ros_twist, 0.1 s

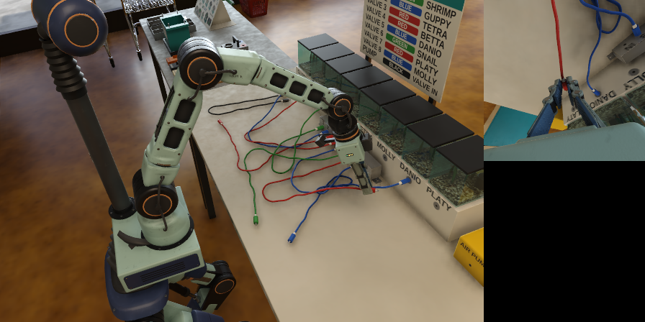R 592 -103 134, 29 -19 -94, 54 84 0, 13. Base. Camera 75 -794 929, 18 75 -63, 94 -32 -10

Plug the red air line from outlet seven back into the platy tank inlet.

twist: {linear: {x: 0.118, y: -0.178, z: -0.002}, angular: {x: -0.01, y: 0.02, z: 0.97}}
gripper: {position: 0.000}
cmd_vel: {linear: {x: 0.000, y: 0.000}, angular: {z: 0.00}}
